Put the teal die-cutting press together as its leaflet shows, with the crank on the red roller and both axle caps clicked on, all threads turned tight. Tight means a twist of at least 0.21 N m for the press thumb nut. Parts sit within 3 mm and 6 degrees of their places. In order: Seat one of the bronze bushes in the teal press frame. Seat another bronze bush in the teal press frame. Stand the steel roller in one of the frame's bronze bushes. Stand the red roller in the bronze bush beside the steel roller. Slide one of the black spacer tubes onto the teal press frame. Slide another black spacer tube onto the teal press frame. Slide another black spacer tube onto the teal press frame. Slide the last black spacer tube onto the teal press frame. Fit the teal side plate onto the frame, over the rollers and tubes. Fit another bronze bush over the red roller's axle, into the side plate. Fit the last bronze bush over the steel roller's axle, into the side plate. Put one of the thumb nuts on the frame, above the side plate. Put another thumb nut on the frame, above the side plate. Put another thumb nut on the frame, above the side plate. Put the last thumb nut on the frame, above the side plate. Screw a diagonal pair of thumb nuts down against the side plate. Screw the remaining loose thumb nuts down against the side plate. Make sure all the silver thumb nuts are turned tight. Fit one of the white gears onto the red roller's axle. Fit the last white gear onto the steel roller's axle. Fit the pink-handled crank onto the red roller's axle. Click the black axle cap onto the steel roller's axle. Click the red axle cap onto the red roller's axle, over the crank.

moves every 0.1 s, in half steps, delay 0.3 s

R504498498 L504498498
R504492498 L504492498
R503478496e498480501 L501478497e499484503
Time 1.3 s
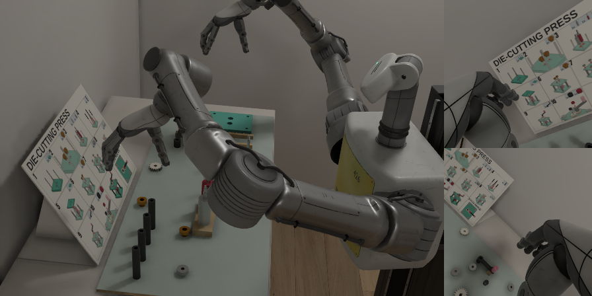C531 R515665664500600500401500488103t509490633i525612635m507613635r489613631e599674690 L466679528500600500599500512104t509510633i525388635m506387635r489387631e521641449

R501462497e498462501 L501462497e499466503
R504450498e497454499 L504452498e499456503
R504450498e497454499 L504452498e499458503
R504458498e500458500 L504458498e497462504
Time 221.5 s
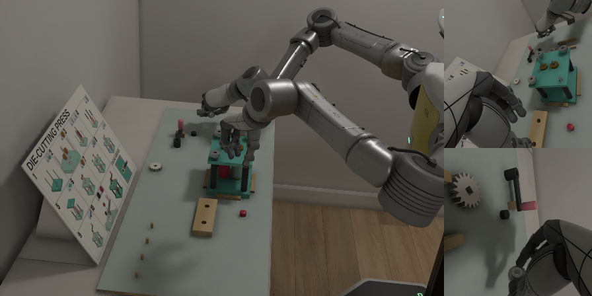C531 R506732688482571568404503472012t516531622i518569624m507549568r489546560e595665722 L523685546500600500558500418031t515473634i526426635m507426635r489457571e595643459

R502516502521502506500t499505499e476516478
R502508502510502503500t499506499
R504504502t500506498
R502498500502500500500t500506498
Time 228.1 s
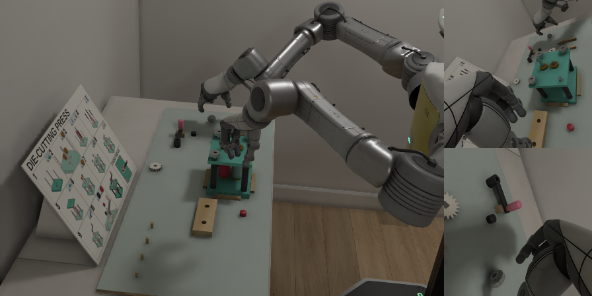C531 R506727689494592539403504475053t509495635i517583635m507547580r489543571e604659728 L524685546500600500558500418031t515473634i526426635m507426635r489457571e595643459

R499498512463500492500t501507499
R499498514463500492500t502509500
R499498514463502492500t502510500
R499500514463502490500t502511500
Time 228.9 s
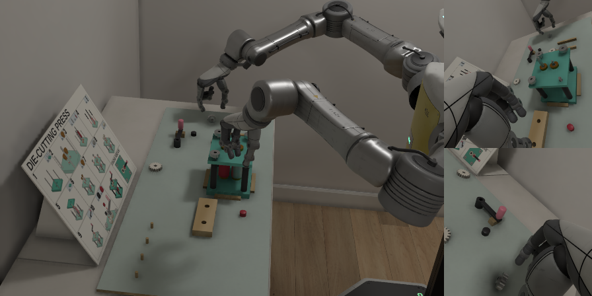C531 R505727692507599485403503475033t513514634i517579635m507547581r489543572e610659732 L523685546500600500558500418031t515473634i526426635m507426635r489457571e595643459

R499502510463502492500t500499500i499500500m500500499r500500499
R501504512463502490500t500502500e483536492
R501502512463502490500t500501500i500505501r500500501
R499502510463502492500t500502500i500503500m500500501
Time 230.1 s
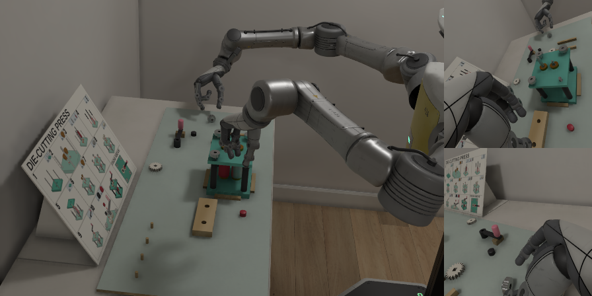C531 R505728696518571432403502476024t514522634i516579635m507547580r489543571e606676730 L524685546500600500558500418031t515473634i526426635m507426635r489457571e595643459

R505524485
R506530481
R508530481
R506522483
R505512491
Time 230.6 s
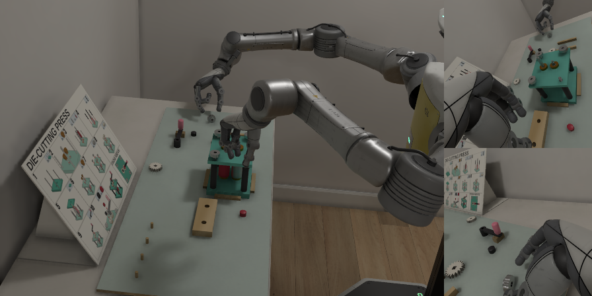C531 R505732694519570432403503476024t514522634i516579635m507547580r489543571e605679729 L523685546500600500558500418031t515473634i526426635m507426635r489457571e595643459

hold
hold
Rt500501500i500499500
Rt501504500i500496500
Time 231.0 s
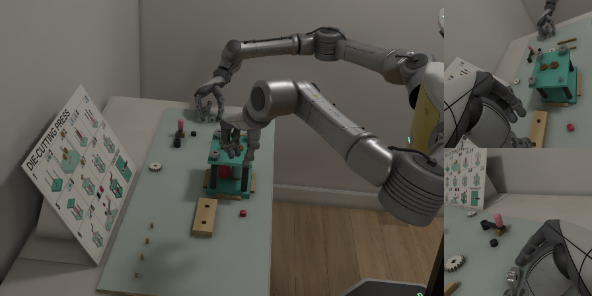C531 R506736691519570432403503476024t514522634i516579635m507547580r489543571e606680730 L523685546500600500558500418031t515473634i526426635m507426635r489457571e595643459

Rt501508500i500492500
Rt502510500i500490500
Rt501510500i500489500
Ri501490500
Rt500504499i501494498m500500499r500500499
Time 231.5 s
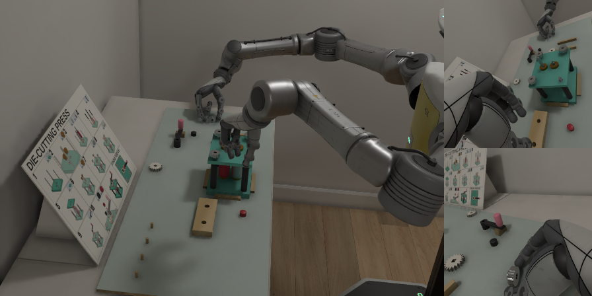C531 R506736691519570432403503476013t515529634i516572635m507547580r489543571e606680730 L523685546500600500558500418031t515473634i526426635m507426635r489457571e595643459

R502498498t500512496i502487495m500500497r500500497
Rt501519494i503482493m500500496
Rt502519494i503484494r500500497
Rt502521494i503481494m500500497r500500497
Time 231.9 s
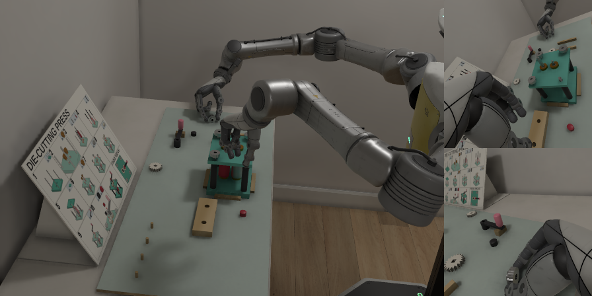C531 R506736691519570432403503476011t515530634i517569635m507547579r489543570e606680730 L523685546500600500558500418031t515473634i526426635m507426635r489457571e595643459

R502494500t502521494m500500497r500500497
R502488500t502520494m500500497r500500497
R502482500t502520494m500500497r500501497e494486497
R502476498t501519494i503480493m500500497r500501497
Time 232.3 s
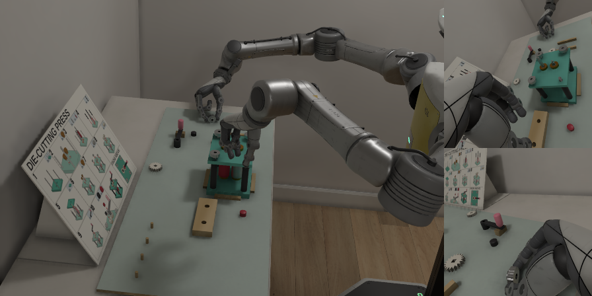C531 R506736691519570432403503476010t515531634i517569635m507547575r489543566e606680730 L523685546500600500558500418031t515473634i526426635m507426635r489457571e595643459

R502470498t501520494m500500497r500501497
R502466498t501520494m500500497
R502466500t501520494m500501497r500501498
R502470500t501520494
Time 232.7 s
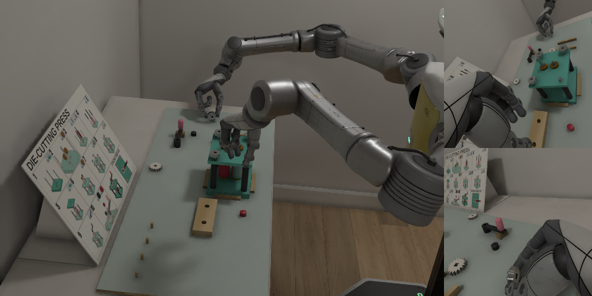C531 R506732691519570432403503476010t515531634i516569635m507547571r489544562e606677730 L523685546500600500558500418031t515473634i526426635m507426635r489457571e595643459

R502480500t501520494r500502499
Rt501520494
Rt501520494
Rt501520494
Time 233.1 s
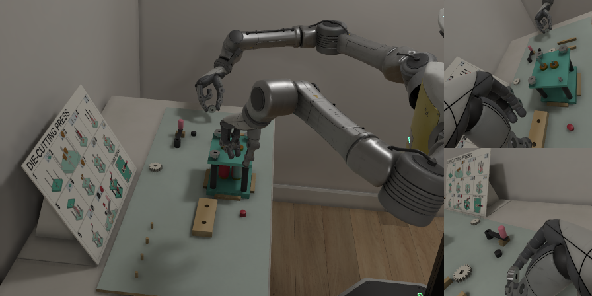C531 R506726691519570432403503476011t515531634i516569635m507548568r489546560e607674731 L524685546500600500558500418031t515473634i526426635m507426635r489457571e595643459

R503498494502498500500t501520494
R508490475508494503500t501520494
R512478453517490506500t501520494
R518470434525484508500t501520494
R519466424529482509500t501520494e493450493
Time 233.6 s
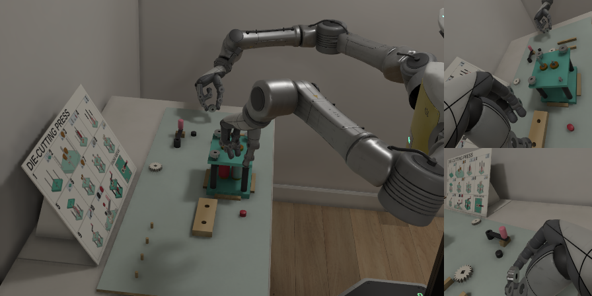C531 R506726689520572434403503474011t515531634i516569635m507548568r489547560e607673731 L523685546500600500558500418031t515473634i526426635m507426635r489457571e595643459

R518466418529482511500t501520494
R520466420529482513500t501520494
R520466420530482515500t501520494
R522466419530480515500t501520494
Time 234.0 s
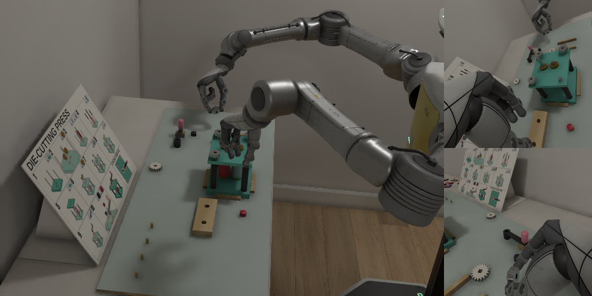C531 R510720675521585452407503463011t515531634i516569635m507548568r489547560e606663730 L524685546500600500558500418031t515473634i526426635m507426635r489457571e595644459

R522466417528480515500t501520494e476462476
R520468420526482516500t501520494e475462474
R522468419526482518500t501520494
R522470419526482518500t501520494
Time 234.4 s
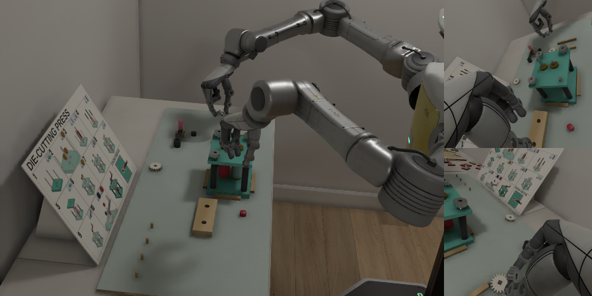C531 R514714658517595474413502451011t515531634i516569635m507548568r489547560e604654727 L524685546500600500557500418031t515473634i526426635m507426635r489457571e595643459

R524470419524480520500t501520494
R524470419524480520500t501520494
R525470421524482520500t501520494
R523472421522482522500t501520494e466476459
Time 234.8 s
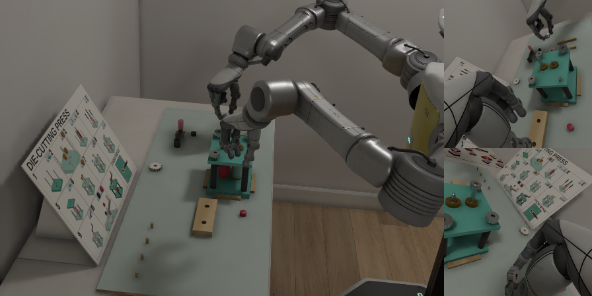C531 R517708642506600495420501440011t515531634i516569635m507548568r489547560e599648721 L523685546500600500558500418031t515473634i526426635m507426635r489457571e595643459

R525474421520480522500t501520494
R525476423520480522500t501520494
R525480423520482524500t501520494
R525484423521482526500t501520494
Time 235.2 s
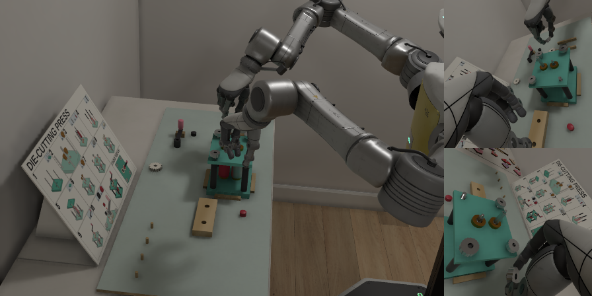C531 R521702626489599512429501430011t515531634i516569635m507548568r489547560e592643713 L523685546500600500557500418031t515473634i526426635m507426635r489457571e595643459

R525488423519482526500t501520494
R525492423517482527500t501520494
R525498425517482527500t501520494e462498435
R525506427517480527500t501520494
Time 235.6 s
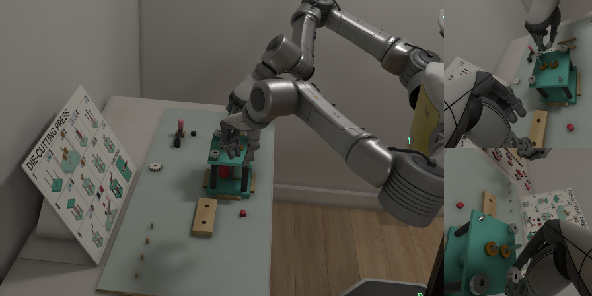C531 R525699610469592523439500421011t515531634i516569635m507548568r489547560e584641702 L523685546500600500558500418031t515473634i526426635m507426635r489457571e595643459

R525512427515480527500t501520494
R525520429513482527500t500520494
R519524446510486521500t500520494
R513522469507492513500t500520494
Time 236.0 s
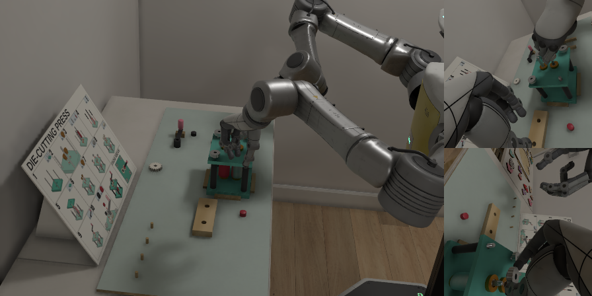C531 R529699594448581528451499413011t515531634i516569635m507548568r489547560e576642688 L524685546500600500558500418031t515473634i526426635m507426635r489457571e595643459

R507514487503496506500t500520494
Rt500520494
Rt500520494
Rt500520494
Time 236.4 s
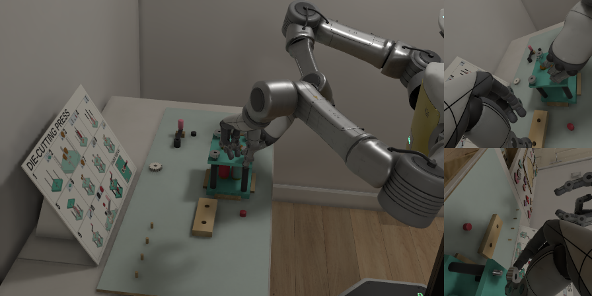C531 R531703585438573529457499410011t515531634i516569635m507548568r489547560e571646680 L523685546500600500558500418031t515473634i526426635m507426635r489457571e595643459

Rt500520494
Rt500520494
R502498504t500520494
Rt500520494
Rt500520493
Rt500520493
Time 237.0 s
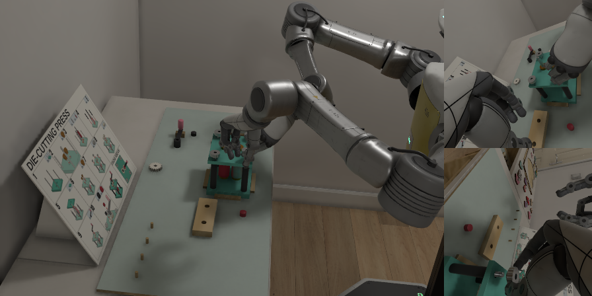C531 R531704585438573529457499410011t515531634i516569635m507548568r489547560e571646680 L523685546500600500558500418031t515473634i526426635m507426635r489457571e595643459

Rt500520494
Rt500520494
Rt500520494
R500502502498500498500t500520494
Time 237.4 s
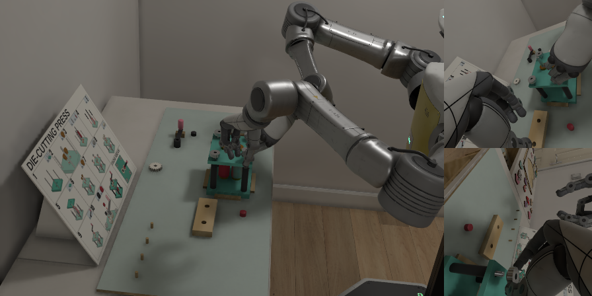C531 R531704585438573529457499410011t515531634i516569635m507548568r489547560e571647680 L523685546500600500558500418031t515473634i526426635m507426635r489457571e595643459

R500506502t500520494
R502508502498500498500t500520494
R502508502t500520494
R502508502t500520494
R504508500t500520494
R504506500t500520494
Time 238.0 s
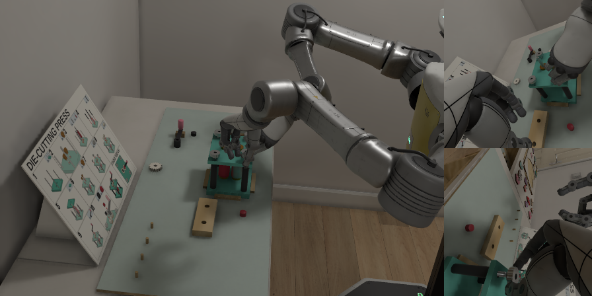C531 R531705585439574528457498410011t515531634i516569635m507548568r489547560e571648681 L523685546500600500558500418031t515473634i526426635m507426635r489457571e595643459

Rt500520494e500498496
Rt500520494
Rt500520494
Rt500520494
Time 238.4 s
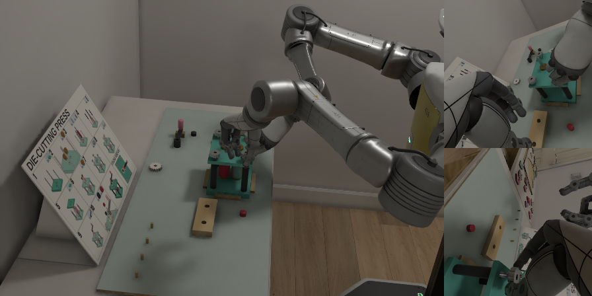C531 R531706585439574528457498410011t515531634i516568635m507548568r489547560e571648681 L524685546500600500557500418031t515473634i526426635m507426635r489457571e595643459

R502502502t500520494
R500498502t500520494
Rt500520494
R500498500t500520494
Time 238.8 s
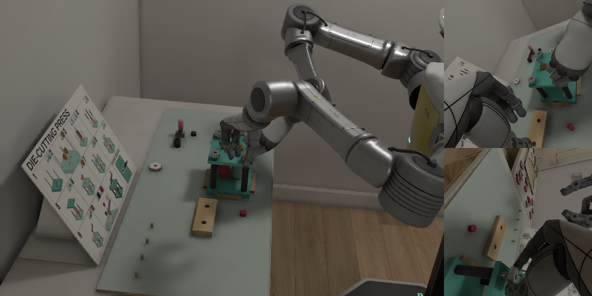C531 R531707585439574528457498410011t515531634i516568635m507548568r489547560e571648680 L523685546500600500558500418031t515473634i526426635m507426635r489457571e595643459

Rt500520494
R502498500t500520494
R504498500t500520494
R504498502t500520494
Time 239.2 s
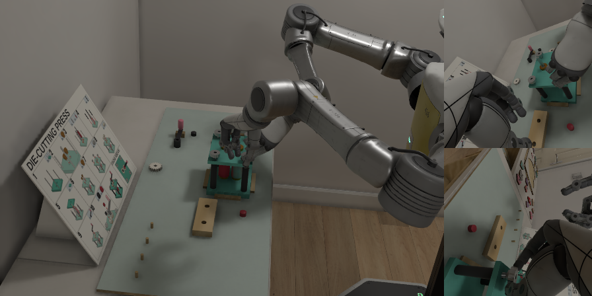C531 R531707585439574528457498410011t515531634i516568635m507548568r489547560e571648680 L524685546500600500558500418031t515473634i526426635m507426635r489457571e595643459

Rt500520494
R504498504t500521494
Rt500521494
R503498506t500521494
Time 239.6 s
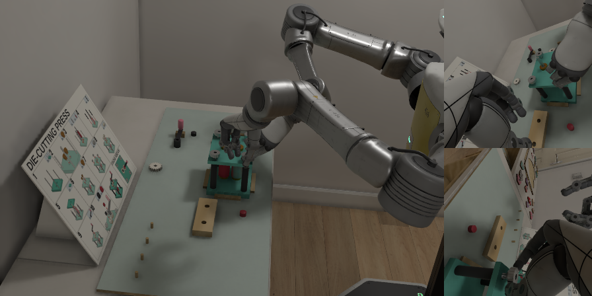C531 R531707585439574528457498410011t515531634i516568635m507548568r489547560e571648680 L523685546500600500557500418031t515473634i526426635m507426635r489457571e595643459

R501498506t500521494
R498498504t499520494
Rt499520493
R498498502t499520493
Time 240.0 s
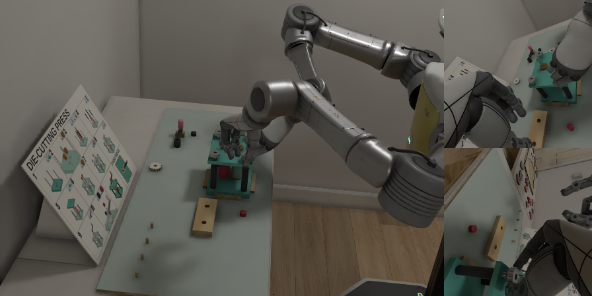C531 R532707585439574527457498410011t515531634i516569635m507548568r489547560e571648681 L523685546500600500558500418031t515473634i526426635m507426635r489457571e595643459

Rt499520494
R500498500t499520494
Rt499520494
R504498500t499520494
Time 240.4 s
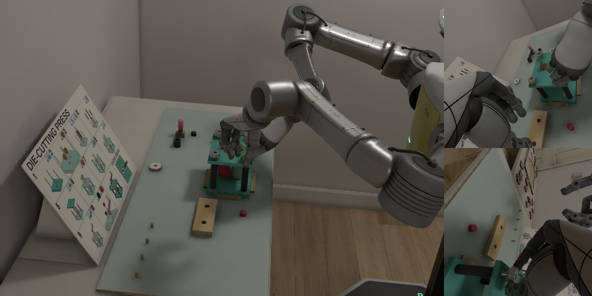C531 R531707585439574528457498410011t515531634i516568635m507548568r489547560e571648681 L524685546500600500558500418031t515473634i526426635m507426635r489457571e595643459

Rt499520494
Rt499521494
R502500502t499521494
Rt499521494
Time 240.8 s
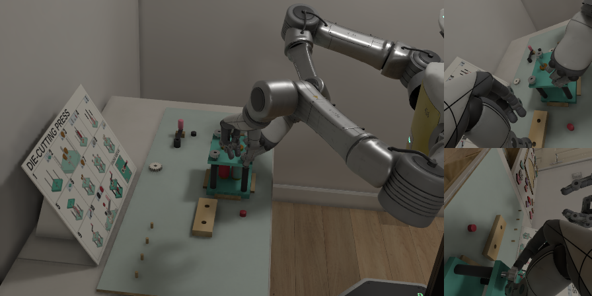C531 R531707585439574528457498410011t515531634i516568635m507548568r489547560e571648681 L523685546500600500557500418031t515473634i526426635m507426635r489457571e595643459

Rt499521494
R502496502t499521493
R502490502t499521493
R502484502t499521493
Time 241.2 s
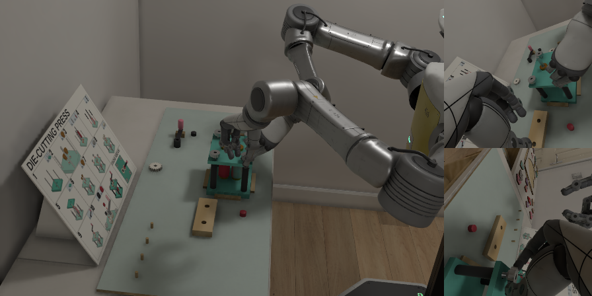C531 R531707585439574528457498410011t515531634i516568635m507548568r489547560e571649681 L523685546500600500558500418031t515473634i526426635m507426635r489457571e595643459

R502482502t499520494
R502484502t499520494
Rt499520494
Rt499520494
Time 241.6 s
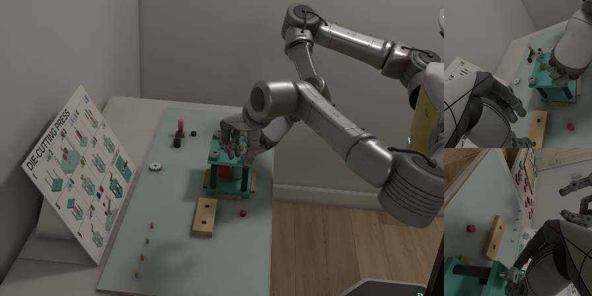C531 R531705585439574528457498410011t515531634i516568635m507548568r489547560e571647681 L523685546500600500558500418031t515473634i526426635m507426635r489457571e595643459

Rt499520494
Rt499520494
R502502502t499521493
R504506502500500502500t499521493
R504510502t499520494
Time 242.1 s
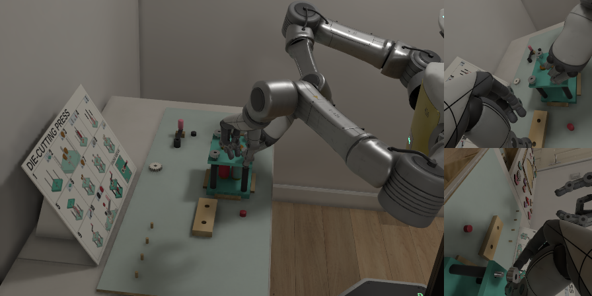C531 R531704585439574528457498410011t515531634i516568635m507548568r489547560e571646681 L523685546500600500558500418031t515473634i526426635m507426635r489457571e595643459

R504514502t499520494
R502512502t499520494
Rt499520494
R502500502t499520494
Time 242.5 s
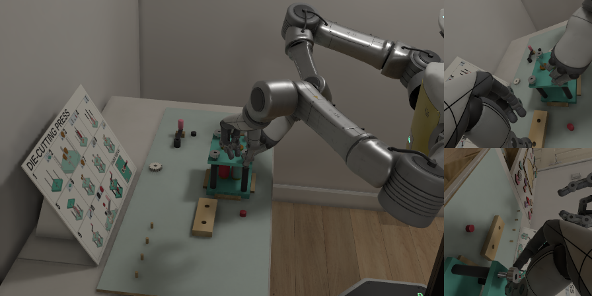C531 R531706585439574528457498410011t515531634i516568635m507548568r489547560e571648681 L523685546500600500558500418031t515473634i526426635m507426635r489457571e595643459

Rt499521493
Rt499521493
R502502502t499520493
R502506502t499520494
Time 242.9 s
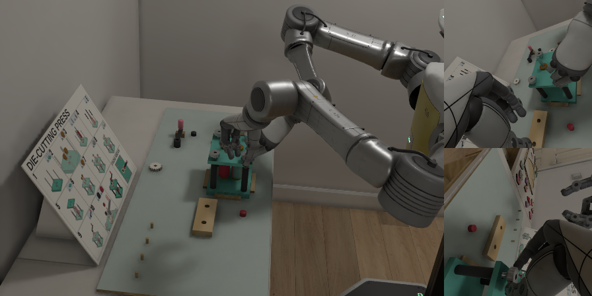C531 R531707585438574528457498410011t515531634i516568635m507548568r489547560e571649680 L524685546500600500558500418031t515473634i526426635m507426635r489457571e595643459

R502506502t499510497i501490497
Rt500500501i500500501
R500500502t500499500i500501500
hold
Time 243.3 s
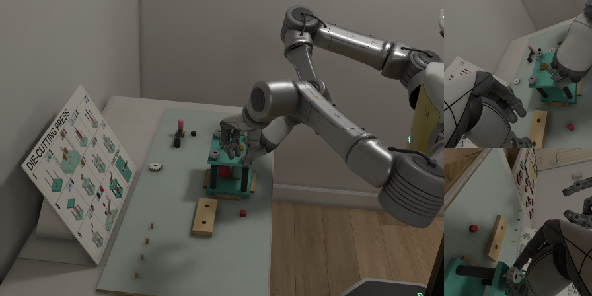C531 R532708585438574528457498410011t515531634i516568635m507548568r489547560e570650680 L524685546500600500558500418031t515473634i526426635m507426635r489457571e595643459

Rt500500499i500501499
Rt500499500
Rt500497500i500503500
hold
Rt500499500m500500502r500499502
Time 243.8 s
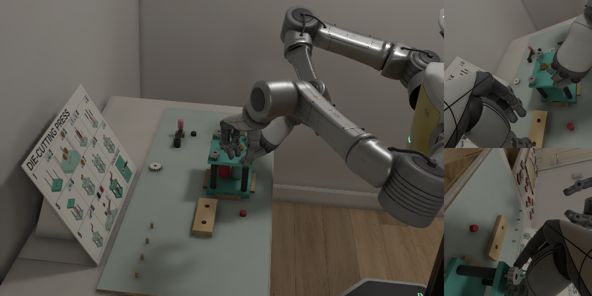C531 R531708585439574528457498410015t515528634i516571635m507548568r489547560e570650680 L523685546500600500557500418031t515473634i526426635m507426635r489457571e595643459

Ri500501500m500499506r500498505
R502496502i500501500m500500506r500497507
R502494502m499500507r500498507
Rm499501504r500499506
Rm500500502
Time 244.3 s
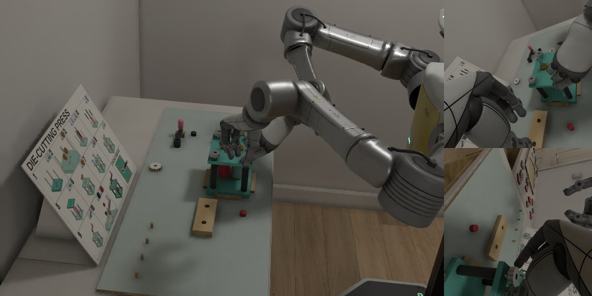C531 R531708585439574528457498410017t515527634i516574635m507547572r489545564e570650680 L523685546500600500558500418031t515473634i526426635m507426635r489457571e595643459

Rm500500502
Rm500500502
Rm500500502
Rt500499500i500502500m500500502
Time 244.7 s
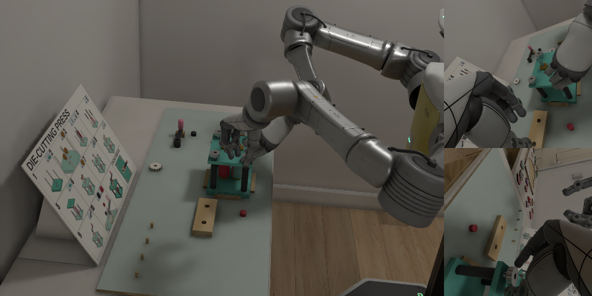C531 R531708585438574528457498410018t515527634i516575635m507548578r489543571e570650680 L523685546500600500558500418031t515473634i526426635m507426635r489457571e595643459

Rt498492502i501510502m499501513
Rt496479502i503523502m498509534
Rt495469500i506531500m497538551
Rt496473497m500561541
Rt498483497i506514497m502546521
Rm503527502
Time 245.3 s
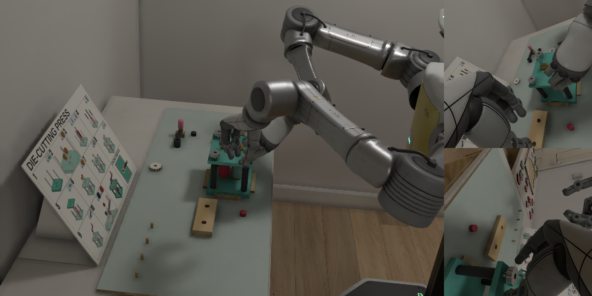C531 R531708585439574528457498410043t512512636i518592638m506551604r489543571e570650680 L523685546500600500558500418031t515473634i526426635m507426635r489457571e595643459

Rm501512499
hold
R499490508498502496500t501504500i501502499m500494500 L505500510500498500500t500499500
R492478519495502490500t501508500i501498499m500487500 L506506525500492500500
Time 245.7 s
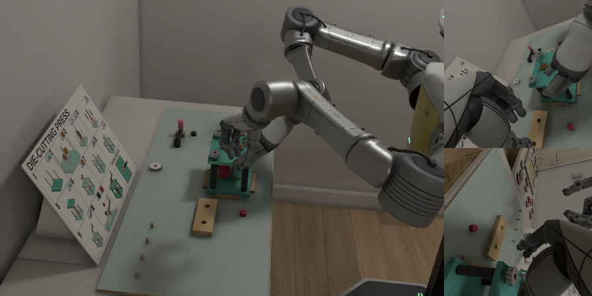C531 R531708585439574528457498410101t509490633i525608636m507607635r489543571e570650680 L523685546500600500558500418031t515473634i526426635m507426635r489457571e595643459

R481470532490504483500t502510500i501495499m500488500 L510514543500486500500
R472470545488506475500t502510500i500494498m500491500e527472548 L513518555500482500500
R469472551485508471500t502510500i500493499m500491500e531470549 L514520561500480502500
R469474551485508471500t502510501i500492500m500489501e530472545 L514522563500480502500
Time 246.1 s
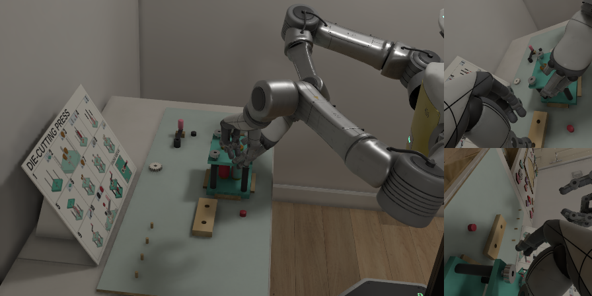C531 R530705587443577527456498410091t510496633i526605637m507602635r489543571e573647685 L524686549500600500561500421030t515472634i526426635m507426635r489457571e593644460

R469480551485508471500t502511500i500490500m500489500 L514524563500480500500
R467486551483508471500t502511500i500490500m500489500 L514524563500480500500
R467494553483508471500t502510500i500489500m500489500 L514522565500480500500
R467498553483508471500t502510500i500489500m500489500 L512522563500480502500
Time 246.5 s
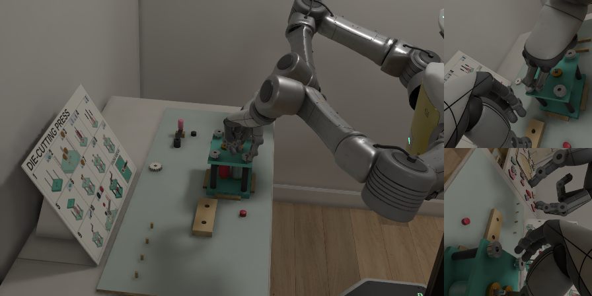C531 R524701597461590521451499413067t512509634i526595635m507590636r489543571e579641695 L526691561500600500572500430030t515472634i526426635m507426635r489457571e586645466

R469502553483508473500t501509500i500489500m500495500 L514524563500480502500e453512551
R469504551483508473500t500501500i500497500m500500499 L514526561500480500500e453510555
R473506549486506475500t500506499i499495499m500495498r500500499 L513524553500484500500
R479504536488504481500t501518496i499491498m500488497r500500497 L510520539500488502500
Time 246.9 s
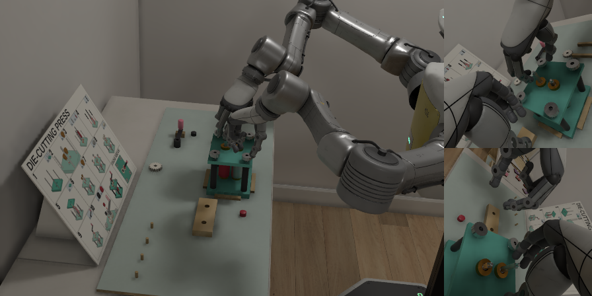C531 R517700608483598511446499416041t514522634i526583635m507576635r489543571e583641701 L529696575500600500581500442030t515472634i526426635m507426635r489457571e576648476

R488500521491504489500t500499500i500499500m500500501r500500501 L506514522
Rt499496502i500498501m500503502 L505506508500498500500
Rt499498501i500501501m500503501r500500502 L504500502
R504498500t501514497i499494499m500494498r500500498
